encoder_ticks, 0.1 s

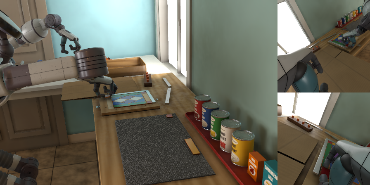R joints 136 25 -108 127 45 -83 118, 646 83 28, 14 14 -98, 99 -10 13, 12, tips 24 35 134, 27 78 135, 9 56 79. L joints 148 104 -86 127 109 -76 5, 480 441 222, -7 -16 -98, -91 41 0, 19, tips 25 -31 133, 25 -86 135, 9 -54 93. Torso joints 293. Camera 448 -1509 641, 22 91 -35, 97 -26 -6
3600,2328,818,3489,2555,1109,3396,12,24,35,134,27,78,135,9,56,79,3732,3230,1070,3494,3294,1181,2107,19,25,-31,133,25,-86,135,9,-54,93,293

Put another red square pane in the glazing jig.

3598,2317,811,3484,2547,1093,3399,0,25,47,129,28,66,130,9,55,80,3732,3230,1071,3494,3294,1181,2108,19,25,-31,133,25,-86,135,8,-54,92,293
